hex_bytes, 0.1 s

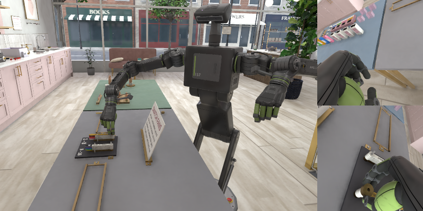R -238 502 1043, -1 100 0, -2 0 -100, 16, tips 12 31 124, 25 61 125, 7 62 125, -10 43 56, -22 42 51. L 370 294 707, 0 100 -1, 74 1 68, 8, tips 17 -30 107, 18 -64 108, 7 -43 74, -10 -40 66, -22 -39 60. Base. Camera 561, 1 32 95, 100 -2 0

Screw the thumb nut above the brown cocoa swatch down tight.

8008008008008028B7FF6800800800800800800800800800800800800800800800800800800800800800E98800800800800800800800800800800800800800800800800800800
